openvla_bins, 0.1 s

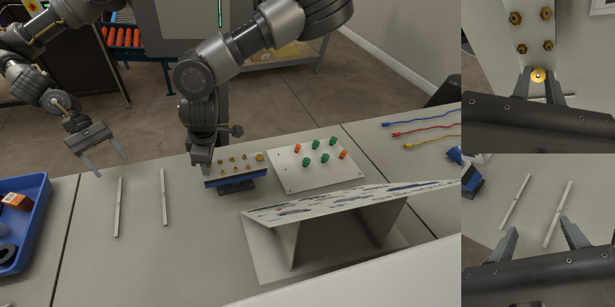R -351 34 644, 56 81 16, -69 56 -46, 72. L -67 38 627, -1 64 77, -10 76 -64, 24. Camera 1429, 0 -64 -76

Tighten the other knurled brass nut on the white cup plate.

128 128 128 128 128 128 167 128 128 128 129 154 160 0
